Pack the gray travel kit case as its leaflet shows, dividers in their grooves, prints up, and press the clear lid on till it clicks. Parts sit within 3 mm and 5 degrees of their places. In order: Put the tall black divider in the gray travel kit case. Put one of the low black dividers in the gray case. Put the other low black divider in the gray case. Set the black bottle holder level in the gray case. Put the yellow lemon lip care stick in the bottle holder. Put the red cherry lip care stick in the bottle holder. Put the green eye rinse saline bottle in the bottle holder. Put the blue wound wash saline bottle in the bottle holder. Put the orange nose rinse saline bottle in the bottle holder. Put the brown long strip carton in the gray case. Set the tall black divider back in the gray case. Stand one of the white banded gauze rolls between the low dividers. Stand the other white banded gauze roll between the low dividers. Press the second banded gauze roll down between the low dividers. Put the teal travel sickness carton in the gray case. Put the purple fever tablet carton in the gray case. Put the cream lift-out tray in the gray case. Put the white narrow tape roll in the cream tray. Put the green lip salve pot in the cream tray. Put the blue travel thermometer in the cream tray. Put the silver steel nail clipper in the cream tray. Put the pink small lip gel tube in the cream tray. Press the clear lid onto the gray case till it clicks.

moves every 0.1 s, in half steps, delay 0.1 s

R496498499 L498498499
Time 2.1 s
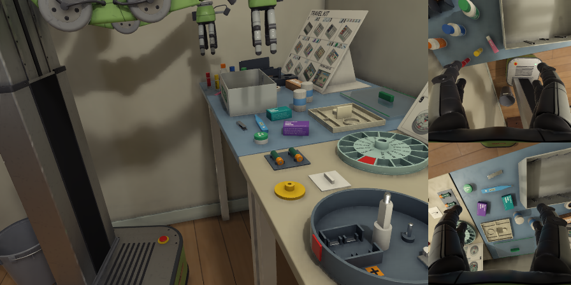C524 R531532461500600500509500600126t518426647i518574647m482574647r482426647e462497441 L494541549500600500491500400126t518574647i518426647m482426647r482574647e425506527

R496492499 L498492499
R498478499e502482501 L497478497e502482501
R499462497e503466499 L497464497e502468501
R497452497e503454499 L496452499e502460501
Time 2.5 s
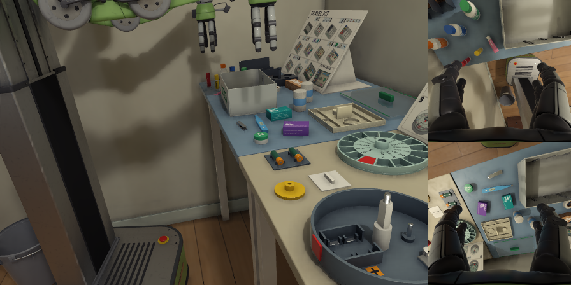C524 R531528461500600500509500600126t518426647i518574647m482574647r482426647e462495441 L494538549500600500491500400126t518574647i518426647m482426647r482574647e425504527

R494452498e502454501 L496452499e502458501
R496454499e502456501 L496454499e502458501
R498464499e502464501 L498464499e502460501
R499480497e503480499 L498480499e502476501
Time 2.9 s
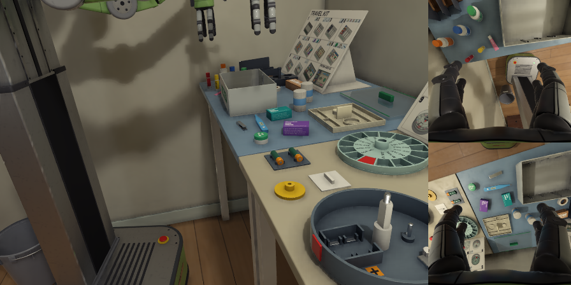C524 R531518461500600500509500600126t518426647i518574647m482574647r482426647e462485441 L494528549500600500491500400126t518574647i518426647m482426647r482574647e425495527

hold
hold
L499496497
R496496499
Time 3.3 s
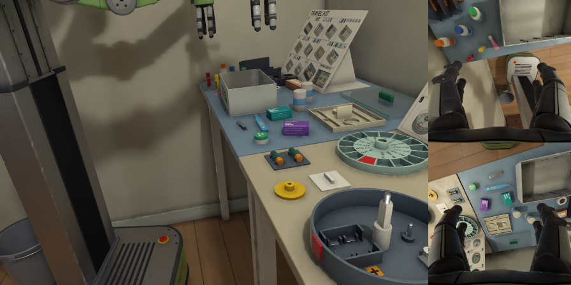C524 R531517461500600500509500600126t518426647i518574647m482574647r482426647e462482441 L494527550500600500491500400126t518574647i518426647m482426647r482574647e425492527

Rt500501500i500499500m500499500r500501500 Lt500499500i500501500m500501500r500499500
R485502482500498500500t500507500i500494500m500494500r500506500 L509500499500514500500t500493500i500507500m500507500r500493500
R473510456500496500500t500512500i500488500m500488500r500512500e473506475 L525502501500532500500t500488500i500512500m500512500r500488500
R462518433500496500500t500511500i500489500m500489500r500511500e456506463 L540504501501546498500t500489500i500511500m500511500r500489500
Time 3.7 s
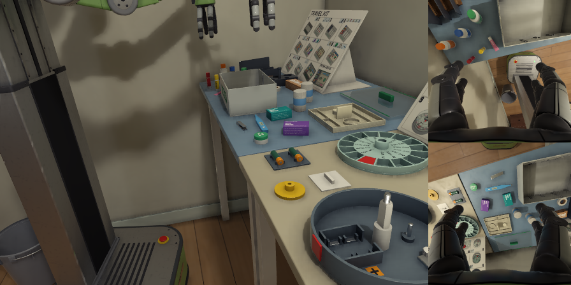C524 R529518459500600500508500600122t518431647i518569647m482569647r482431647e461483441 L496527550500600500484500401123t518569647i518431647m482431647r482569647e426492527

R454520420500494500500t500509499i500489499m500489499r500510499 L546504502501554498500t500491500i500511500m500511500r500489500
R450522414500494500500t500506500i500489500m500489500r500511500 L546506502501558498500t500494500i500511500m500511500r500489500
R450522414499494502500t500505500i500489500m500489500r500511500 L542506500501560498500t500495500i500511500m500511500r500489500
R450522414499494502500t500505500i500488500m500488500r500512500 L534506499501560498500t500495500i500511500m500511500r500489500
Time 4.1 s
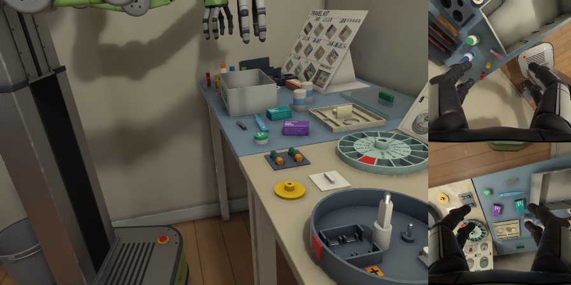C524 R520522442501600500503500600096t518443647i518555647m482555647r482445647e449486432 L506529551500600500446500416096t518557647i518445647m482445647r482555647e436494530

R450522414499494502500t500507500i500489500m500489500r500511500 L524506498501560498500t500493500i500511500m500511500r500489500
R450522414499492502500t500508500i500489500m500489500r500511500 L515506495501560498500t500492500i500511500m500511500r500489500
R450522414499492502500t500509500i500488500m500488500r500512500 L506504489501562498500t500492500i500512500m500512500r500488500
R450522414499494502500t500509500i500488500m500488500r500512500 L498504487500560500500t500492500i500512500m500512500r500488500
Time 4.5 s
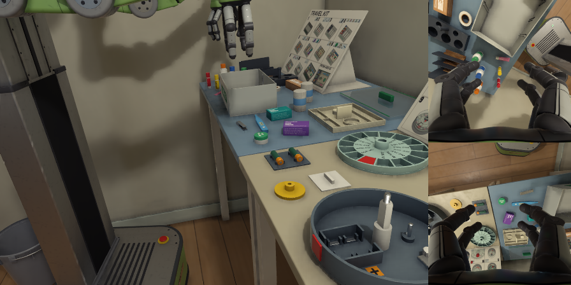C524 R510527424501600501498499600074t518451647i518541647m482541647r482458647e438491424 L511531550500600500414500448075t518549647i518458647m482458647r482542647e441496531

R451522412499494502500t500509500i500488500m500488500r500512500 L490508486500560500500t500491500i500512500m500512500r500488500
R450522414499494502500t500509500i500488500m500488500r500512500 L486508486501560498500t500491500i500512500m500512500r500488500
R450522414497494501500t500511500i500488500m500488500r500512500 L486506486500560500500t500489500i500513500m500513500r500487500
R450524414498492499500t500512500i500494500m500494500r500506500 L484506486500560500500t500488500i500506500m500506500r500494500
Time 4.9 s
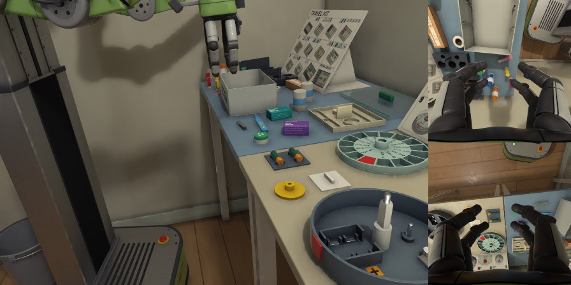C524 R499532405500600501493499600048t518463647i518527647m482527647r482473647e429494419 L509532547501600500400501492050t518538647i518472647m482472647r482527647e440498530

R452524415498492499500t500512500i500495500m500495500r500505500 L484508486500560500500t500487500i500506500m500506500r500494500
R453522422499494502500t500509500 L482508485500560500500t500488500
R457518430499494502500t500508497i500484495m500484495r500516495 L481506487500560500500t500495498i500511497m500511497r500489497
R466514446t500503500i500499500m500499500r500501500 L481508487500560500500t500499500i500501500m500501500r500499500
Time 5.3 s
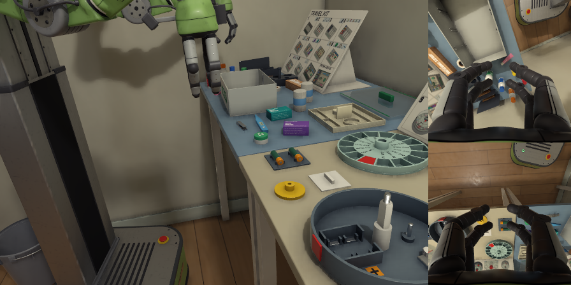C524 R490537387500600501488499599028t518477647i518520647m482520647r482479647e422497415 L506534544501600500407501537027t518523647i518480647m482480647r482520647e436500528

R478508467t500505499i500494498m500494498r500506498 L483508488500560500500t500498500
R487504483t500500501i500507502m500507502r500493502 L485508488500560500500i500496501m500496501r500504501
Rt500500501r500496501 L487508489501560503500
R498498499498498499500t500499501 L489508490501560503500
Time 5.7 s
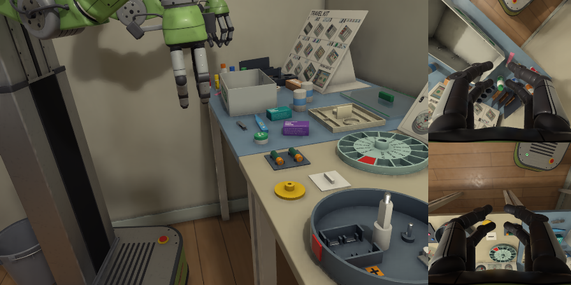C524 R486539380500600501487499599020t518480646i518516646m482516646r482483646e420498414 L503536541501600500433500574024t518520647i518481647m482481647r482519647e433502527

L493508491500560500500
R499498502500500500500 L493506491500556500500
L493506491500552500500
L494504494500540500500
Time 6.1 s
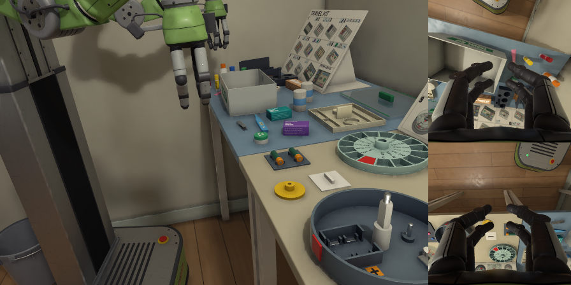C524 R486539380500600500486500599024t518480647i518520647m482520647r482481646e419498414 L502538539500600500466500594024t518520647i518480647m482480647r482520647e431503526

L497502497500524500500
L497500497500512500500
L498500499
hold
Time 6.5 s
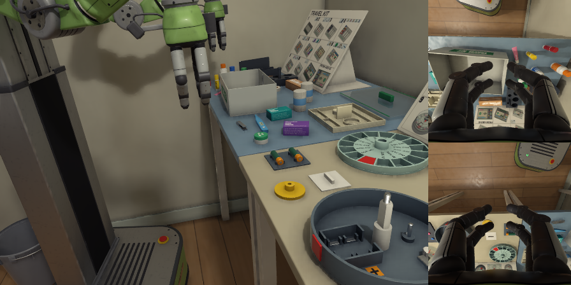C524 R486539381500600500486500599024t518480647i518520647m482520647r482481646e420498414 L501538538500600501487500599024t518520647i518480647m482480647r482520647e430504526

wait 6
R496498499 L496498501
hold
hold
hold
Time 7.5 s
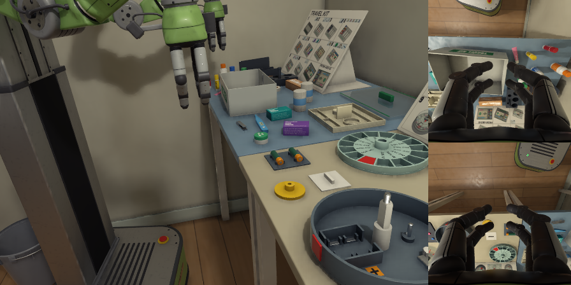C524 R486539380500600500486500599024t518480647i518520647m482520647r482481646e419497414 L501538538500600500486500599024t518520647i518480647m482480647r482520647e430504526

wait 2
B502504505
B508514518
B515528534
B520540548
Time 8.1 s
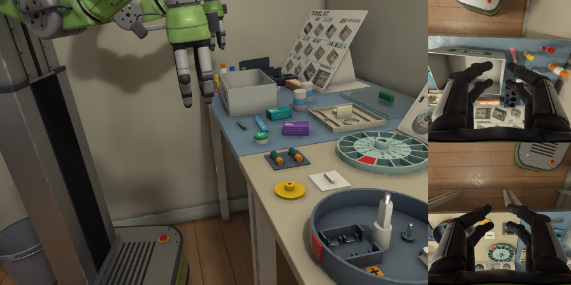C524 R488539383501600501484499599024t518480647i518520647m482520647r482481646e422498417 L500538542500600501484499599024t518520647i518480647m482480647r482520647e431504529

R508496518 B522547555
B522545553
B519537544
B512523529
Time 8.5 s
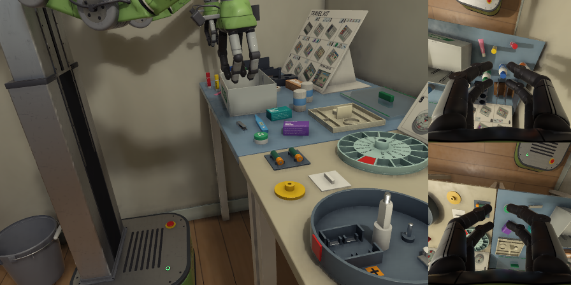C524 R513539421500600500469500595024t518480647i518520647m482520647r482481646e441497441 L500539579500600500469500595024t518520647i518480647m482480647r482520647e432504553

hold
hold
hold
hold
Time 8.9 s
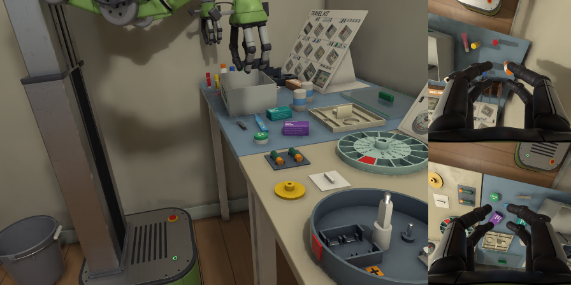C524 R518538432500600500465500593024t518480647i518520647m482520647r482481646e446497450 L497538589500600500465500594024t518520647i518480647m482480647r482520647e431504560

hold
hold
hold
hold
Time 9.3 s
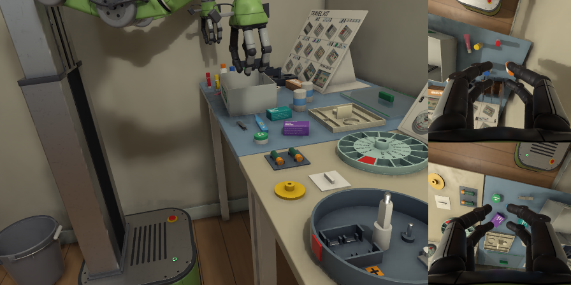C524 R518539431500600500465500594024t518480647i518520647m482520647r482481646e446497449 L498539588500600500465500594024t518520647i518480647m482480647r482520647e432504561

hold
hold
hold
hold
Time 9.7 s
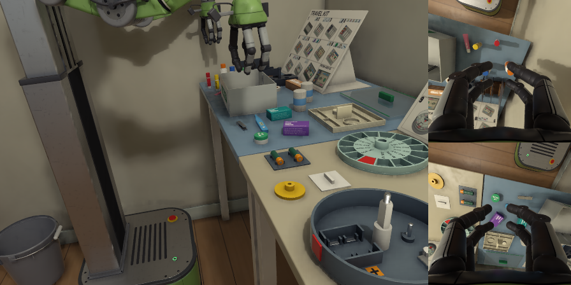C524 R518538431500600500465500594024t518480647i518520647m482520647r482481646e446497449 L497538588500600501465500594024t518520647i518480647m482480647r482520647e431504561

hold
hold
hold
hold
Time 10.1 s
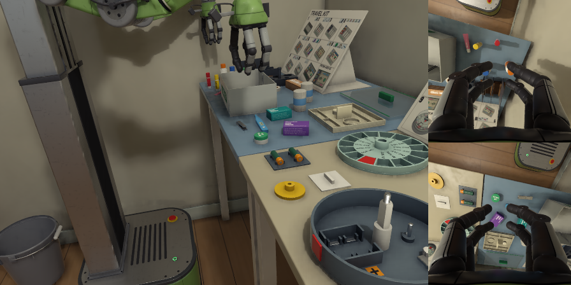C524 R518539432500600500465500594024t518480647i518520647m482520647r482481646e446497449 L498539589500600500465500594024t518520647i518480647m482480647r482520647e432504561

hold
hold
L524508511500502500500t500497500i500503500m500503500r500497500
L549516524500504500500t500494498i500509497m500509497r500491497e546498520
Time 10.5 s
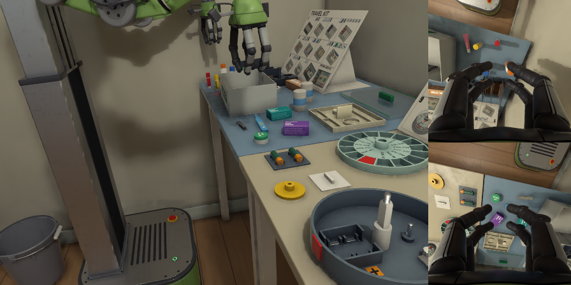C524 R518539431500600500465500594024t518480647i518520647m482520647r482481646e446497449 L498538588500600501465500594024t518520647i518480647m482480647r482520647e431504561

L569522532500506500500t500498500i500502500m500502500r500498500e559488526
L579524536500506500500t500494498i500509497m500509497r500491497e566488527
L582524538501506498500t500501501i500497501m500497501r500503501
L582524538500506496500
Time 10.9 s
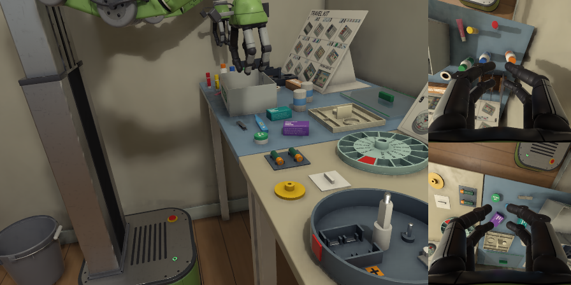C524 R518539431500600500465500594024t518480647i518520647m482520647r482481646e446498449 L511543595499600500468500595014t518515646i518486645m482486645r482514645e444502566

L581524537500508496500
L579524536502508497500i500498501m500498501r500502501
L576522534502506497500
L568520531502506497500
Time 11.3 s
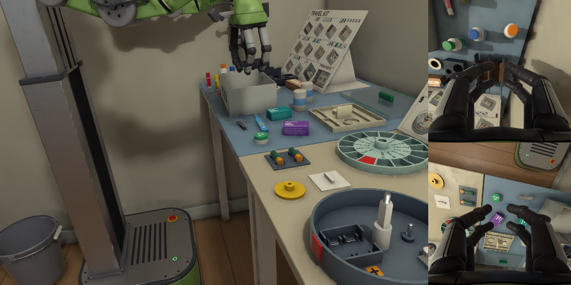C524 R518538431500600500465500594024t518480647i518520647m482520647r482481646e446498449 L529549603499600499473500596017t518517647i518483646m482483646r482517646e460499573

L549514524
L531508515502502497500
L513502506
hold
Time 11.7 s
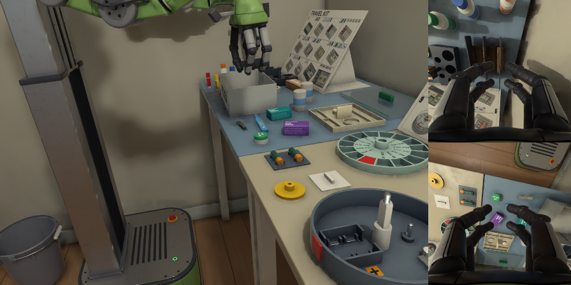C524 R518539432500600500465500594024t518480647i518520647m482520647r482481646e446498449 L541553608499600500476500597018t518517647i518483647m482483647r482517647e471493578

hold
L498498499
hold
hold
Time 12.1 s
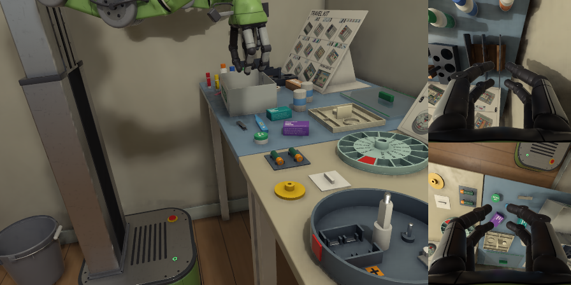C524 R518538431500600500465500594024t518480647i518520647m482520647r482481646e446498449 L541553609500600500476500597018t518517647i518483647m482483647r482517647e471493578

hold
hold
hold
L496520500
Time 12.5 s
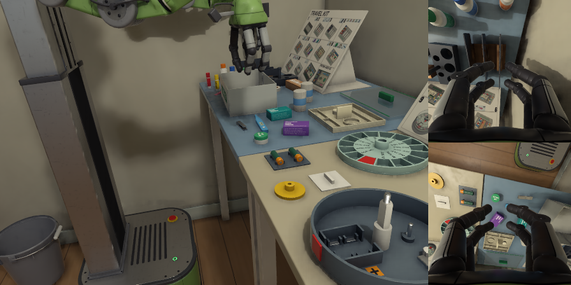C524 R518539432500600500465500594024t518480647i518520647m482520647r482481646e446498449 L542553609500600500476500597018t518517647i518483647m482483647r482517647e471493578

L496542500
L496550500
L496546500
L496538500
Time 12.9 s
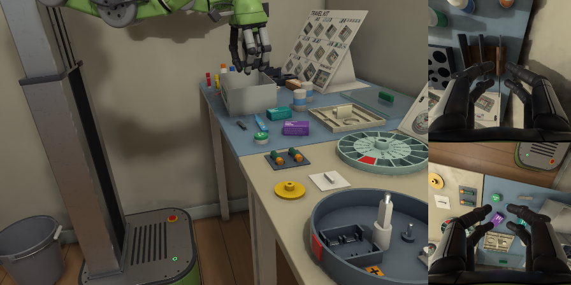C524 R518539432500600500465500594024t518480647i518520647m482520647r482481646e446498449 L541562609499600500476500597018t518517647i518483647m482483647r482517647e471495578

L496526500
L496514500
hold
hold
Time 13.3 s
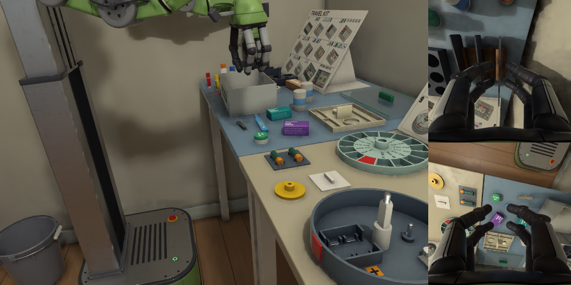C524 R518539432500600500465500594024t518480647i518520647m482520647r482481646e446498449 L541567609500600500476500597018t518517647i518483647m482483647r482517647e471496578

hold
Lt500495500i500505500m500505500r500495500
hold
Lt500495500i500505500m500505500r500495500
Lt500495500i500505500m500505500r500495500
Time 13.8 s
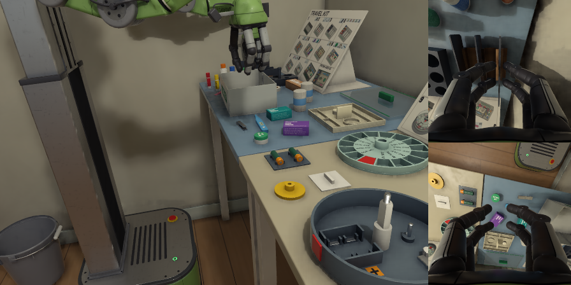C524 R518539432500600500465500594024t518480647i518520647m482520647r482481646e446498449 L541567609500600500476500597010t518512647i518487647m482487647r482513647e470496578

L498498499t500495500i500505500m500505500r500495500
Lt500495500i500505500m500505500r500495500
Lt500495500i500505500m500505500r500495500
Lt500497499i500505498m500504498r500496498
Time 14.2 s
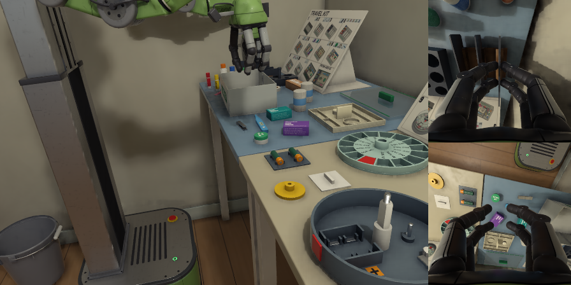C524 R518539432500600500465500594024t518480647i518520647m482520647r482481646e446498449 L541567609500600500476500597001t518507647i518491647m482491647r482508647e471496578

Lt500493496i500512494m500511494r500489494
Lt500488493i500519489m500518490r500482490
Lt500487492i500519489m500519490r500482490
Lt500487493i500518490m500518491
hold
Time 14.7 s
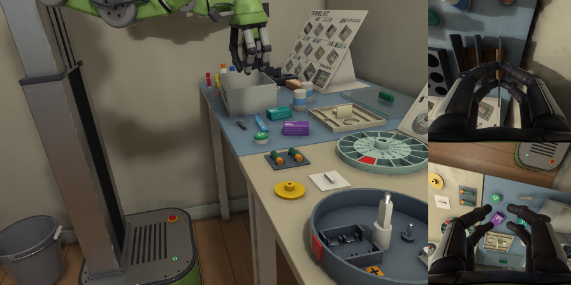C524 R518539432500600500465500594024t518480647i518520647m482520647r482481646e446498449 L541567609500600500476500597000t518506646i518493646m482493646r482507646e471496578

Lr500483491
Lt500488494
L498486499
L498462499
L496440495
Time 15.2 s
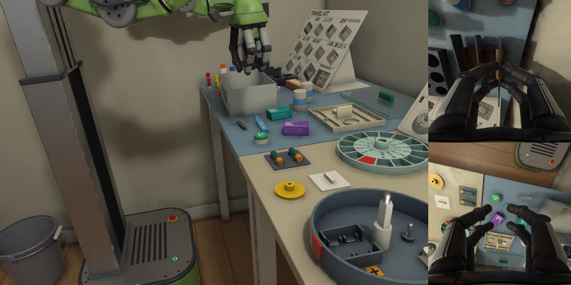C524 R518539432500600500465500594024t518480647i518520647m482520647r482481646e446498449 L541566609500600500476500597000t518506646i518493646m482493646r482507646e470496578

L494428487498502499500
L490420475
L489414462499504502500
L484424443499506502500
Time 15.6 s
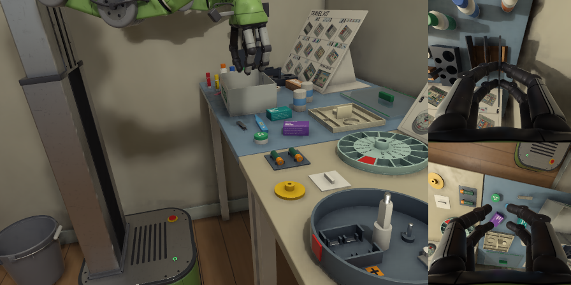C524 R518539432500600500465500594024t518480647i518520647m482520647r482481646e446498449 L540552606501600500477500597000t518506646i518493646m482493646r482507646e468494576

L480446423499506502500
L475468408499506502500e476508456
L472484402499504502500e474516455
L472494399499504502500
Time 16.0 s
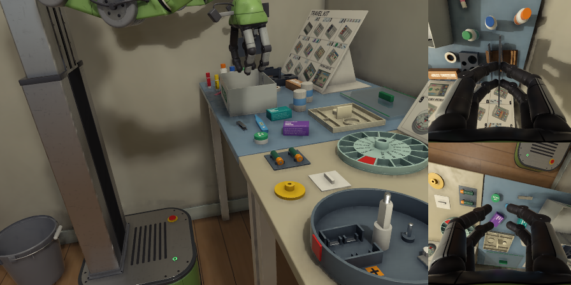C524 R518539431500600500465500594024t518480647i518520647m482520647r482481646e446498449 L537539591501600500481500598000t518506646i518493646m482493646r482507646e464494568

L472500399499504502500
L472500399499504502500
L473500400499504502500
L472500402499506502500
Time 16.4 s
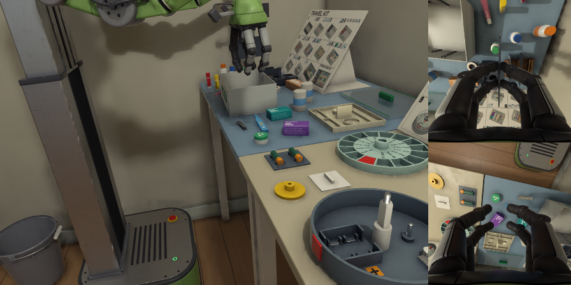C524 R518539431500600500465500594024t518480647i518520647m482520647r482481646e446497449 L531539569501600501484499599000t518506646i518493646m482493646r482507646e457497559

L471500401
L472500399497504501500
L473500400497506501500
L473504405497506501500
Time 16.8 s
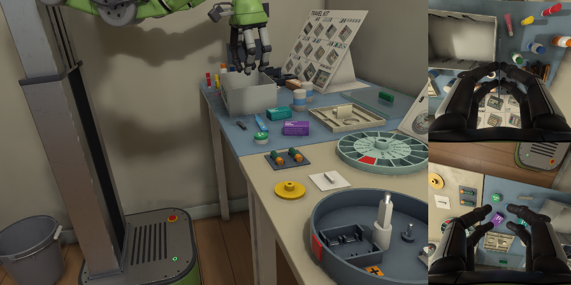C524 R518539431500600500465500594024t518480647i518520647m482520647r482481646e446497449 L525539548501600501487499599000t518506646i518493646m482493646r482507646e451498551

L474510410499506502500e489506472
Re503500499 L480514428499506502500e493512477
L485516453497506501500
L490514475
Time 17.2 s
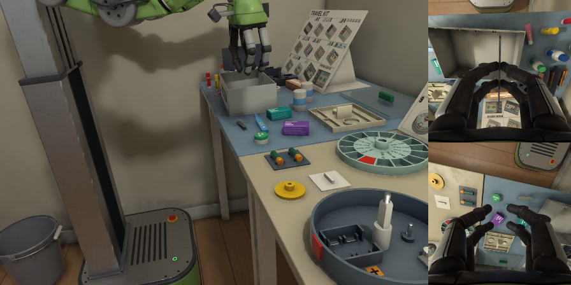C524 R518539431500600500465500594024t518480647i518520647m482520647r482481646e446498449 L521541529500600501492499600000t518506646i518493646m482493646r482507646e448499544

hold
hold
L499498502
hold
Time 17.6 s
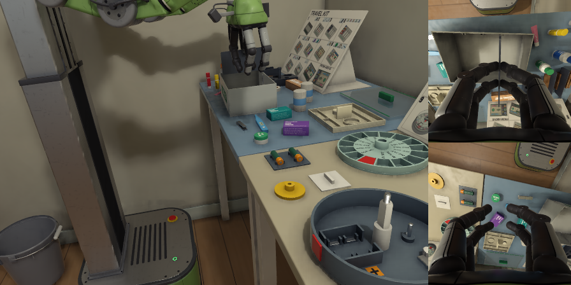C524 R518539431500600500465500594024t518480647i518520647m482520647r482481646e446498449 L520543525500600500493500600000t518506646i518493646m482493646r482507646e447500544

hold
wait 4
L498498503
hold
hold
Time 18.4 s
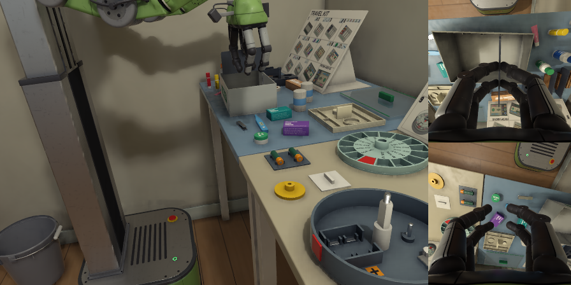C524 R518539431500600500465500594024t518480647i518520647m482520647r482481646e446498449 L520543526500600500493500600000t518506646i518493646m482493646r482507646e447500544

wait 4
L495508504
L494520506502502501500
L495524504
L498524503
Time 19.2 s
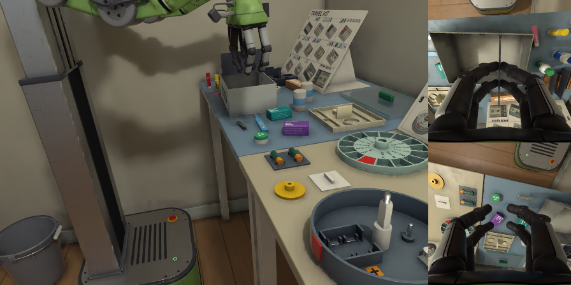C524 R518539431500600500465500594024t518480647i518520647m482520647r482481646e446498449 L519545526500600500494500600000t518506646i518493646m482493646r482507646e447501544

L499530502
L497536501r500484492
L497542501
L496548502
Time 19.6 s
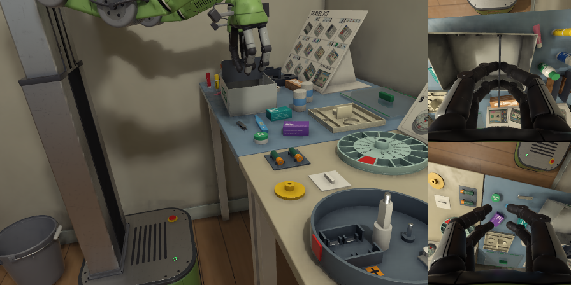C524 R518539431500600500465500594024t518480647i518520647m482520647r482481646e446498449 L519552526499600500494500600000t518506646i518493646m482493646r482507646e446504544

L496550502
L497548501
L497540501
L497532501
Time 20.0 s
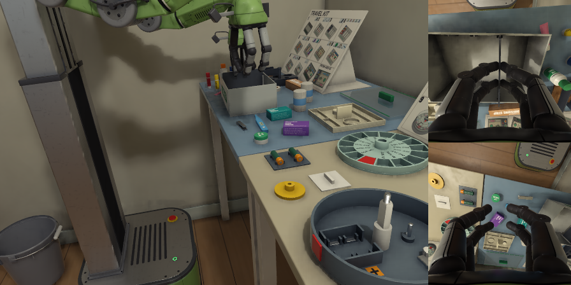C524 R518539431500600500465500594024t518480647i518520647m482520647r482481646e446498449 L519563526499600500494500600000t518506646i518493646m482493646r482507646e445508544

L499516502
hold
hold
hold
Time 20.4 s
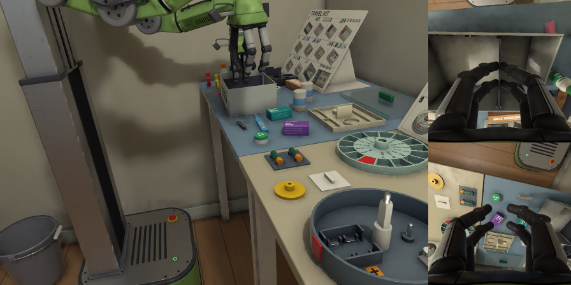C524 R518539431500600500465500594024t518480647i518520647m482520647r482481646e446498449 L519567526499600500494500600000t518506646i518493646m482493646r482507646e445510544

Lt500494497i500510496m500509496r500492497
Lt500499500i500501500m500501500r500499500
Lt500501500i500499500m500499500r500501500
Lt500501500i500499500m500499500r500501500
L497500501t500502499i500498499m500498499r500502499
Lt500503499i500498499m500498499r500502499
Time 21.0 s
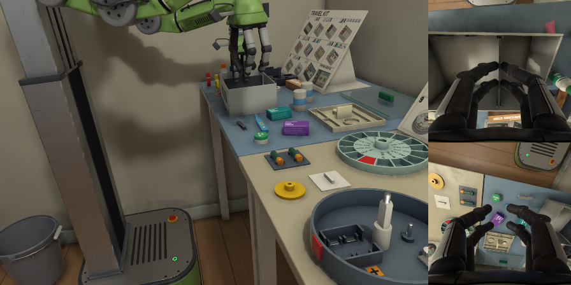C524 R518539431500600500465500594024t518480647i518520647m482520647r482481646e446498449 L519567526499600500494500600002t518508646i518491647m482491646r482509646e445510544

Lt500505500i500495500m500495500r500505500
hold
Lt500503501
hold
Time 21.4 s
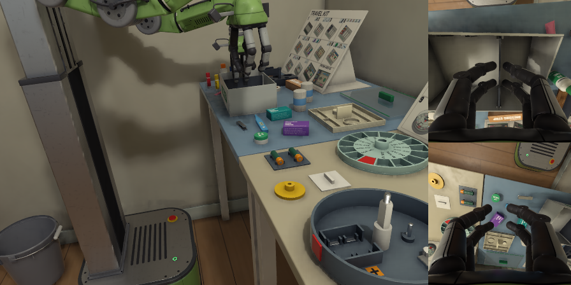C524 R518539431500600500465500594024t518480647i518520647m482520647r482481646e446498449 L519567526499600500494500600011t518513646i518486646m482486646r482513646e445510544

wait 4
L499492502
L499480502
L497466501
L497454501
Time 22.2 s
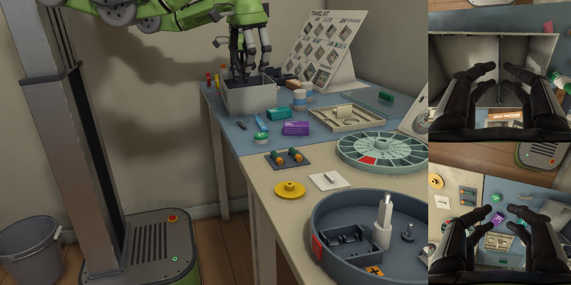C524 R518539431500600500465500594024t518480647i518520647m482520647r482481646e446498449 L520564526500600500494500600013t518514647i518486646m482486646r482514646e445509544

L497452501
L497460501
L497474501
hold
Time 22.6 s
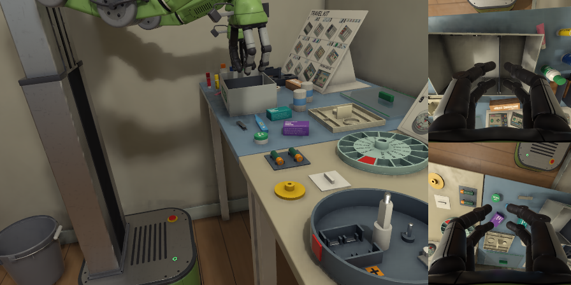C524 R518539431500600500465500594024t518480647i518520647m482520647r482481646e446498449 L519555526500600500494500600013t518514647i518486646m482486646r482514646e445506544

hold
L499498502
hold
hold
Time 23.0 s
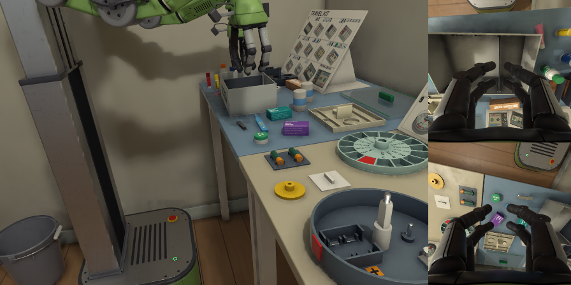C524 R518539431500600500465500594024t518480647i518520647m482520647r482481646e446498449 L519555526499600500494500600013t518514647i518486646m482486646r482514646e446505544

hold
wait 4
L510502530500498500500
L525506558501494498500
L535508579499492497500
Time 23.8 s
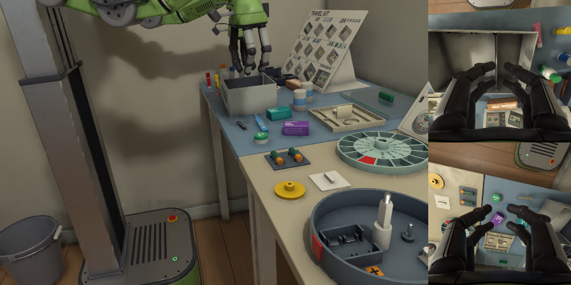C524 R518539431500600501465500594024t518480647i518520647m482520647r482481646e446498449 L521555530499600501493499600013t518514647i518486646m482486646r482514646e446505545

L539510591498492499500
L541510595500492500500
L540510594501492498500
L540508594501492498500
